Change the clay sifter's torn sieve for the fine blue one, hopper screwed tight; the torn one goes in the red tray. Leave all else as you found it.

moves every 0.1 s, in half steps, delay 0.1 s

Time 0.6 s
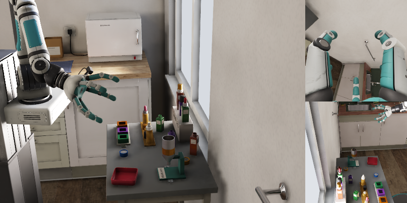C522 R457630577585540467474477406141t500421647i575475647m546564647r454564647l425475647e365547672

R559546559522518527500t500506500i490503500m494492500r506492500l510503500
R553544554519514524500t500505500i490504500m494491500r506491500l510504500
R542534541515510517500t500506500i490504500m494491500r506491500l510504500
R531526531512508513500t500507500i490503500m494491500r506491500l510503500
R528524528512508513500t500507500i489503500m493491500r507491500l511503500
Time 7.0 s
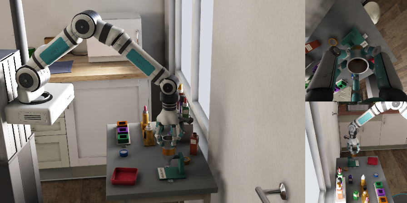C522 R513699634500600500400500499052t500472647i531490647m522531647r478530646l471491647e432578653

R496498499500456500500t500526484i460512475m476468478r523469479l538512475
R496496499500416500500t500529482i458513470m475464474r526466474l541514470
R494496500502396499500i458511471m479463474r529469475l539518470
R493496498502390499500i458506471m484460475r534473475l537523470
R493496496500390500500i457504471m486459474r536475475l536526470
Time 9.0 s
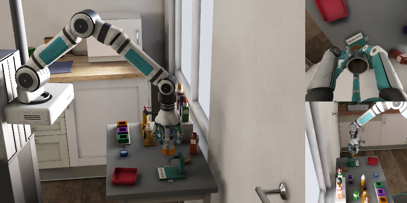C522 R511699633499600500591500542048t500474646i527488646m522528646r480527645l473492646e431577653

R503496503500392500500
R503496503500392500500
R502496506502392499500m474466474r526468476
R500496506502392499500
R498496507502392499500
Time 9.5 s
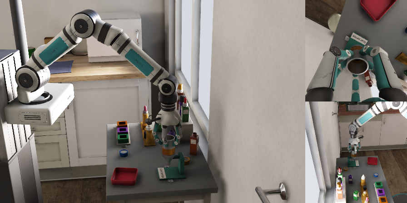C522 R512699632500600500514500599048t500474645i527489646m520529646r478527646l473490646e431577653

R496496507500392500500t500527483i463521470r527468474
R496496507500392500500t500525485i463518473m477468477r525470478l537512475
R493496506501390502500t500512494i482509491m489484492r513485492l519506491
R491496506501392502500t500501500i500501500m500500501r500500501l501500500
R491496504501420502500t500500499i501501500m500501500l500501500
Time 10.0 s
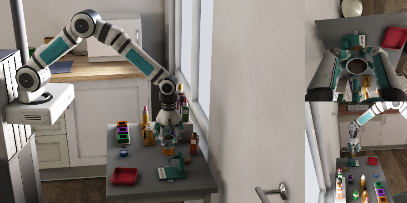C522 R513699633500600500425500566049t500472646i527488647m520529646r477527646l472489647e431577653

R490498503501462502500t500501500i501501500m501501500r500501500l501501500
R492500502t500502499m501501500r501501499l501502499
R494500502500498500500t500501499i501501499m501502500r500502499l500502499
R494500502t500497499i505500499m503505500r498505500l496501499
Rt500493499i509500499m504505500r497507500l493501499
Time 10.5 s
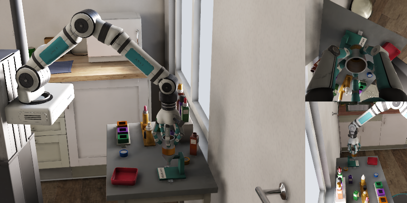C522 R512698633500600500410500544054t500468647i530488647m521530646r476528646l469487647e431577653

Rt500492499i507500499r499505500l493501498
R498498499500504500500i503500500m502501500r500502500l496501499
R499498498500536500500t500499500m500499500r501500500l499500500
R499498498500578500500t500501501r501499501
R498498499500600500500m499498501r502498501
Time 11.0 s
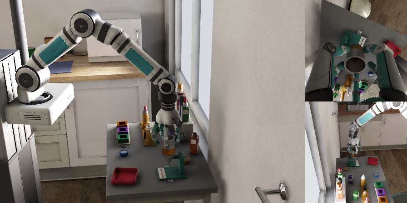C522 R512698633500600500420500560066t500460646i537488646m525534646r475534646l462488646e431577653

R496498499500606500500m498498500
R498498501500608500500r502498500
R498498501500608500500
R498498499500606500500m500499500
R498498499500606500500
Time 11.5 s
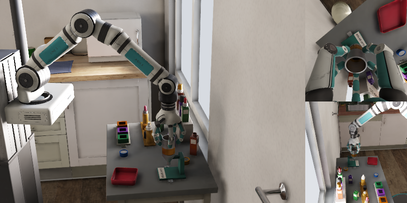C522 R512699633500600500505500600062t500461647i537488646m523532646r477531647l462488646e431577653

R498498499500608500500
R498498501500608500500
R498498499500608500500
R498498499500608500500
R498498499500606500500
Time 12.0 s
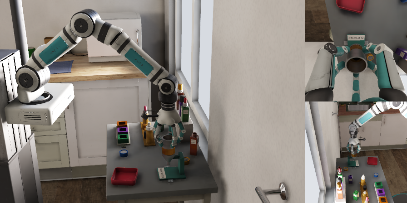C522 R512698633500600500587500550062t500461647i537488646m523531646r477531647l462488646e431577653

R498498501500606500500
R498498501500608500500
R498498499500608500500
R498498499500606500500
R498498499500606500500
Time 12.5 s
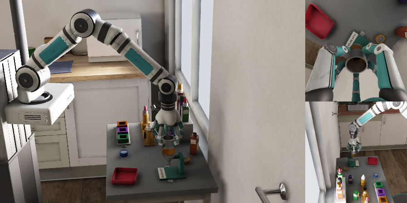C522 R512698633500600500589500455062t500461647i537488646m523531646r477531647l462488646e431577653

R498498499500608500500
R498498499500608500500
R498498499500608500500
R498498499500608500500
R498498499500606500500
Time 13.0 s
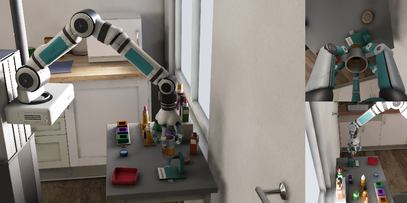C522 R512698633500600500510500401062t500461647i537488646m523531646r477531647l462488646e431577653

R498498499500606500500
R498498501500608500500
R498498501500608500500
R498498499500606500500
R498498499500606500500t500504500i497501500m498498500r502497500l503500500
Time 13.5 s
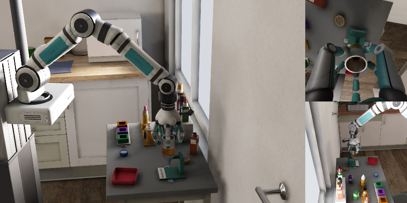C522 R512698633500600500422500437062t500461647i537488646m523531646r477531647l462488646e431577653

R498498499500608500500t500505500i496502500m497496500r503496500l504501500
R498498501498588501500t500505500i496502500r503496500
R498498499498546501500t500505500i496502500m497496500r503495500l504501500
Rt500500499i496501500m497496500r503496499l504501500
Rt500500499i496501500r501499499l504501500
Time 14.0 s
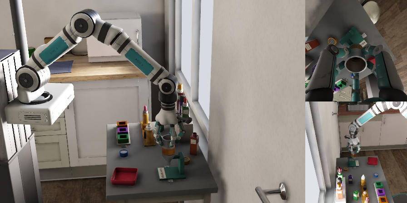C522 R512698633500600500400500502051t500466647i532490646m520527646r480527647l467489646e431577653

Rt500502499i500499500m500500499r501499499l499500500
Rt500510497i490503496m494492496r507490496l510503496
R498500499502496499500t500518493i480507490m488483490r514481490l521507490
R498498501502460499500t500523489i472510484m483476485r519474483l529510484
R498498501500418500500i473509485m484477486r518475484l528509485
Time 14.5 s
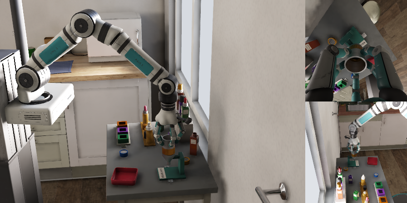C522 R512699633500600501400500490046t500467646i530491645m518525645r482525646l469490646e431577653

R498498501500398500500t500522490m484478486
R498496501500394500500
R498496501500392500500
R498496501502392499500
R496496501502392499500
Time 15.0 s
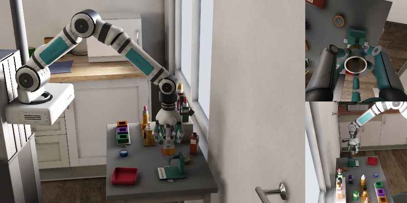C522 R512699633499600500452500412046t500468646i529491645m518525645r482525646l469490645e431577653

R496496499502392499500
R496496499500392500500
R496496499500392500500
R496496499502392499500
R496496499502394499500
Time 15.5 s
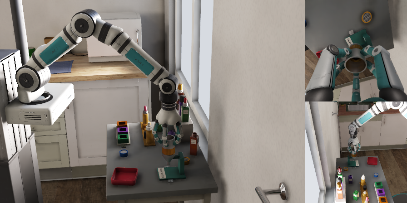C522 R512698634500600500548500412046t500468646i530491645m518525645r482525646l469490645e431577653

R496496499500394500500
R496496499500392500500
R496496499502392499500
R495496497502392499500
R495496497500392500500
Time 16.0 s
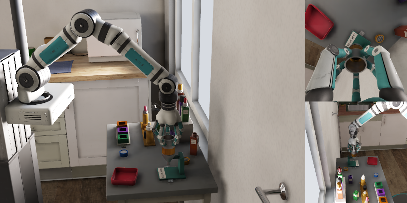C522 R512698634500600500600500492046t500468646i530491645m518525645r482525646l469490645e431577653

R495496497500392500500
R497496497500392500500
R497496497500394500500
R497496497500394500500i473507486r516474484l528507486
R497496497500392500500
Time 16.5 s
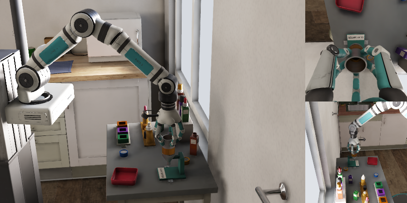C522 R512698634500600500562500579046t500468646i529491645m518525645r482525646l469490645e431577653

R497496497500392500500
R497496497500392500500
R499496496500392500500
R499496496500392500500
R499496498500392500500t500520491i475507487m485479487r516476485l527507486
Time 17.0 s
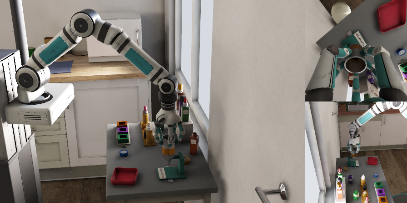C522 R512698634500600500467500595046t500468646i529491645m517525645r481525646l469490646e431577653

R499496498500394500500t500510496i487504495m493489495r508488494l514504495
R499496498500394500500t500500499i499500500m500499500r500499500l500500501
R499498498500416500500t500499500i500499500m500501500r499500500l499500500
R498498499500458500500i500499500
Rt500499500i500499499m500500499r500500499l500500499
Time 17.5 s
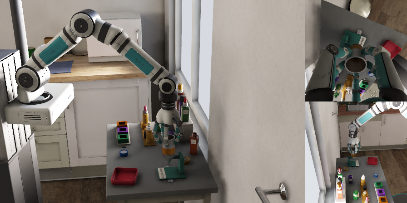C522 R512698633499600500411499545051t500466646i531491646m518527646r480527647l467489646e431577653

Ri501499499m501500499r500501499l499500499
Rt500495500i505498500m504503500r498504500l496499500
Ri506497500m505504500r497506500l495498500
Ri504498501m504504501r498504500l496499501
Rr499502500l499499501
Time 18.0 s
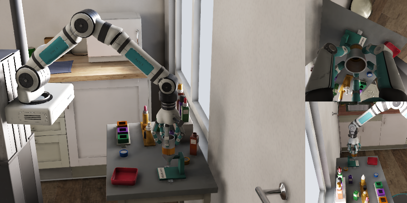C522 R512698633499600500411499545061t500461646i537488646m522531646r477532646l463488646e431577653

R496498501
hold
hold
hold
R499498498500542500500
R499498498500588500500
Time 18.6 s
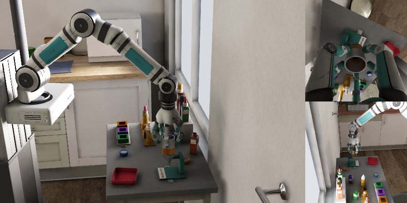C522 R512698634499600500412499548063t500461646i537488647m523532646r477532646l463487647e431577653

R498498499500606500500
R496498499500606500500
R498498499500606500500
R498498501500608500500
R498498501498608501500
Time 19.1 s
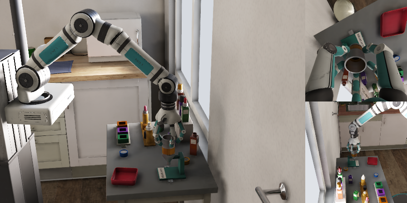C522 R512698634500600501490499599063t500461646i537488647m523532646r477532646l463487647e431577653

R498498499498606501500
R498498499500606500500
R498498499500608500500
R498498499500608500500
R498498501500608500500
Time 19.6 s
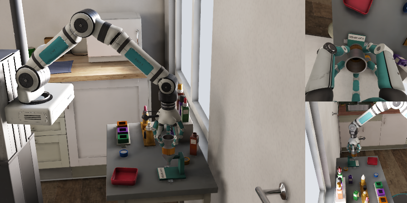C522 R512698634500600500578500563063t500461646i537488647m523532646r477532646l463487647e431577653

R498498501500606500500
R498498499500606500500
R498498499500608500500
R498498499500608500500
R498498499500606500500
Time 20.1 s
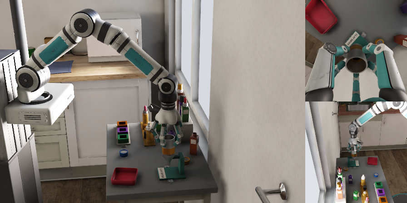C522 R512698634500600500595500469063t500461646i537488647m523532646r477532646l463487647e431577653

R498498499500606500500
R498498499500608500500
R498498499500608500500
R498498501500606500500
R498498501500606500500
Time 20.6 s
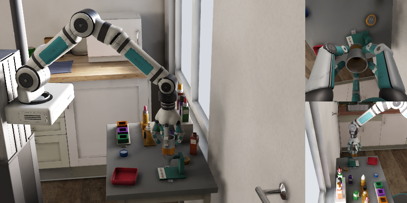C522 R512698634500600501526501403063t500461646i537488647m523532646r477532646l463487647e431576653

R498498499498608501500
R498498499498608501500
R498498499500606500500
R498498499500606500500
R498498499500608500500l501501500
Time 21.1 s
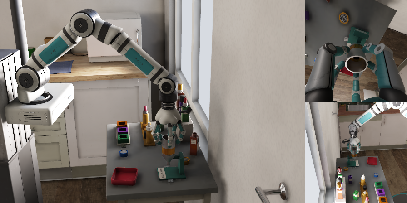C522 R512698634500600500434500425063t500461646i537488647m523532646r477532646l463487647e431577653

R498498501500608500500t500503500i496501500m498497500r502497500l504502500
R498498501500606500500t500504500i495502500m497496500l505502500
R498498499500578500500t500504500i495502500r503496500l505502500
R498498499500538500500t500504500i495502500m497496500r503496500l505502500
Rt500504500i495502500m497496500l505502500
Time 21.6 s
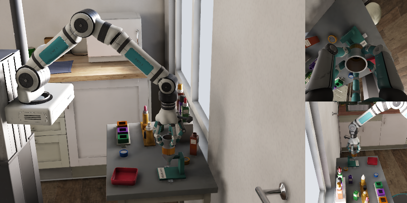C522 R512698634500600501400500500054t500465646i533489647m521528646r479528646l468490647e431577653

Rt500499500i500500499r503496500l501500499
Ri500500499m500501500r503496500l500499499
R498498499500472500500t500505499i491503497m496494498r504495498l509502497
R498498499500428500500t500515495i479507492m489485492r510486492l521506492
R498498499499400498500t500521491i470510485m483476485r517478485l530510485
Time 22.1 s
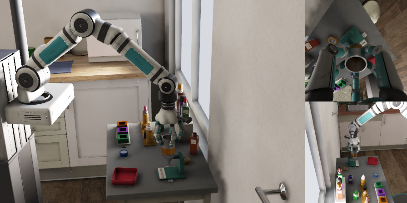C522 R512698634499600500401499487049t500466646i532490647m518526647r481525647l469490647e431577653

R498498499499394498500t500521490i469510483m483475484r518477484l530510483
R498496499500394500500
R498496499500392500500
R498496499502392499500
R498496501502392499500l529510484
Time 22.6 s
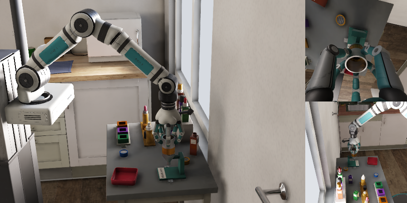C522 R512698634500600500456500410046t500468646i531490646m518526646r482524646l471490646e430576653

R498496501500392500500
R498496501500392500500
R498496501500394500500
R498496501502394499500
R496496501502392499500
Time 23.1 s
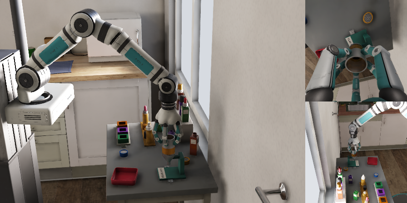C522 R512698633500600500551500414046t500468646i531490646m518526646r482524646l471491646e430576653

R496496501500392500500
R496496501500392500500
R496496501500392500500
R496496501500394500500m484474484r518478485l529511483
R496496501501394502500
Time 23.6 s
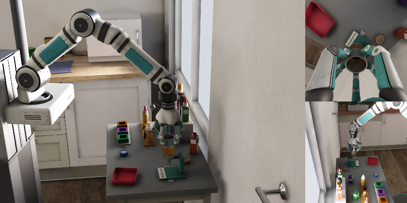C522 R512698633500600500600500496046t500468646i531491646m517526646r482524646l471491646e430576653

R496496501501392502500
R496496501502392499500
R494494500502392499500
R494494500500392500500
R496496499500392500500
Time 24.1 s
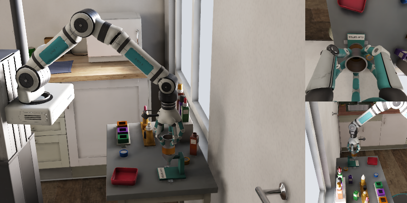C522 R512698634500600501558499581046t500468646i531490646m518526646r482525646l471491646e430576653

R496494499500394500500
R496494499500394500500
R496494499500392500500
R496494499500392500500
R496494499500392500500
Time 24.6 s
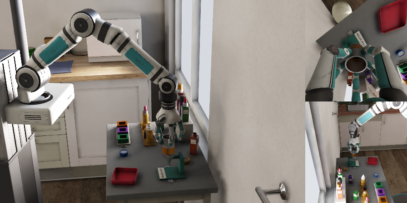C522 R512698634500600500464500593046t500468646i531490646m518526646r482525646l471491646e430576653

R496494499500392500500
R495494497500406500500
R495490497500446500500
R495488497500482500500
Ri469511483r518479485
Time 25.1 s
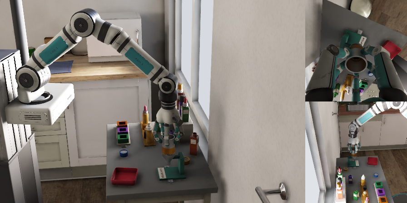C522 R512698634500600500410500545046t500468646i531490646m518526646r482524646l471491646e430576653

hold
hold
R498494499t500513494i479508490m489483491r512485491l520508490
R498498499t500503499i495502498m497496498r503496498l505502498
Rt500499500i500499500m500500501r499500500l499500500
Rm500501500
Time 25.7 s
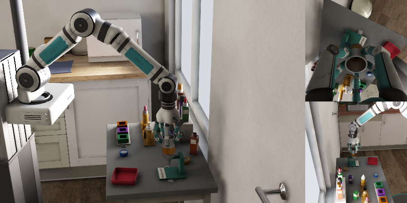C522 R512697634500600500410500544049t500466646i532490647m518527647r481525646l469490647e430576653

Rt500500499i501500500r500501500
Rt500500499m500500499l500500499
Rt500497500i503499500m502502500r499503500l497499500
Rt500496500i504499499m503503499r498503499l496499499
R498498499500516500500i503499500m502503500l497499500
R498498499500556500500t500499500m502502500r498503500l497499500
R498498499500592500500t500500501
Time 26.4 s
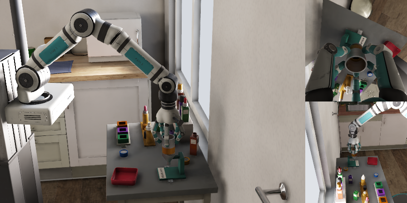C522 R512697634500600500415500553058t500462646i536488647m521530646r479529646l465489646e431576653

R498498499500606500500t500500501
R498498499500606500500
R498498499500606500500t500499500
R498498499500608500500
R498498499500608500500
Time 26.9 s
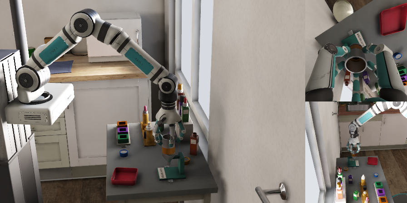C522 R512698634500600500495500600060t500461647i537488647m522531646r478531646l463489646e430576653

R498498499500608500500
R498498501500606500500
R498498501500606500500
R498498499500608500500
R498498499500608500500
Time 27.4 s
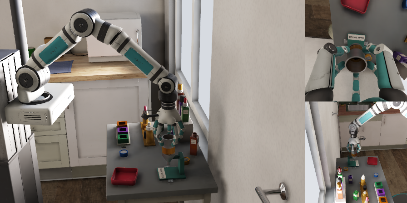C522 R512698634500600500581500558060t500461647i537488647m522531646r478531646l463489646e430576653

R498498499501606502500
R498498499501606502500
R498498499500608500500
R498498499498608501500
R498498501500606500500
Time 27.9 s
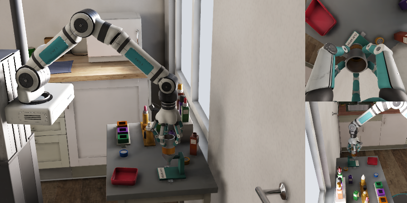C522 R512698633500600500593500463060t500461647i537488647m522531646r478531646l463489646e430576653

R498498501500606500500
R498498499500608500500
R498498499500608500500
R498498499500606500500
R498498499500606500500
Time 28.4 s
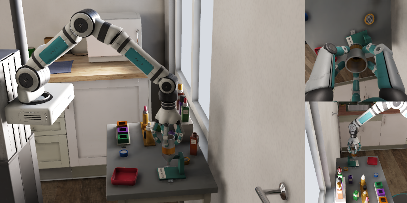C522 R512698634500600500520501402060t500461647i537488647m522531646r478531646l463489646e431576653

R498498499500608500500t500502500i497501500m499498501r501499501l502500501
R498498499498608501500t500505500i495502500m498496501r502497501l504501501
R498498499498596501500t500505500i495502500m498496500l505501500
R498498501500558500500t500505500i495502500m497495500r503496500l506502500
Rt500505500i495502500m496495500r503495500l506502500
